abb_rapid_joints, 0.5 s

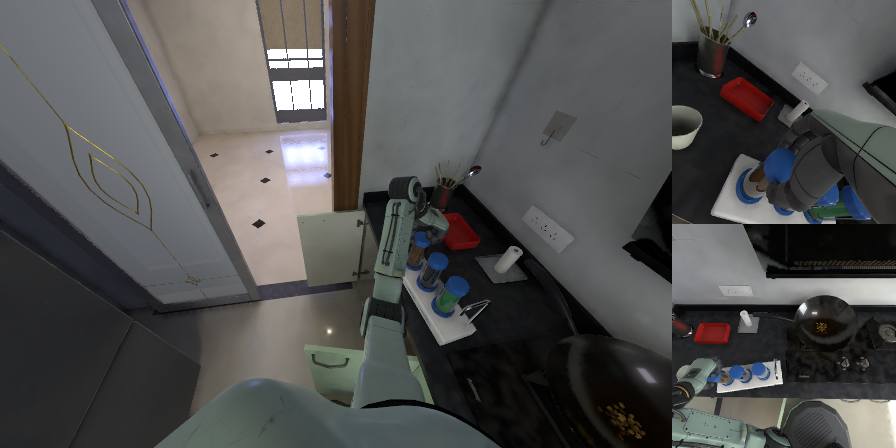R joints -34 40 92 -37 -112 48, 666 261 181, 0 0 -100, 82 -58 0, 51, tips 19 20 148, 31 90 150, 8 91 150, -13 48 79. Torso joints 590. Base. Camera 84 62 765, 48 54 -69, 75 -66 0
MoveAbsJ [-33.6,40.1,92.2,-37.1,-112.2,48.1], vmax, fine, tool0;
g_MoveTo 51.1;
Set_thumb [19.5,20.2,148.1];
Set_index [30.6,90.1,149.7];
Set_middle [7.9,90.6,149.6];
Set_ring [-13.3,48.2,78.7];
Set_torso [590.1];
Set_base [0.0,0.0,0.0];

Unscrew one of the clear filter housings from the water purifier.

MoveAbsJ [-28.7,35.5,101.8,-20.3,-104.5,23.0], vmax, fine, tool0;
g_MoveTo 34.8;
Set_thumb [20.7,40.9,145.2];
Set_index [29.8,79.6,147.9];
Set_middle [7.9,79.7,147.4];
Set_ring [-13.3,48.8,71.5];
Set_base [0.3,0.0,0.0];
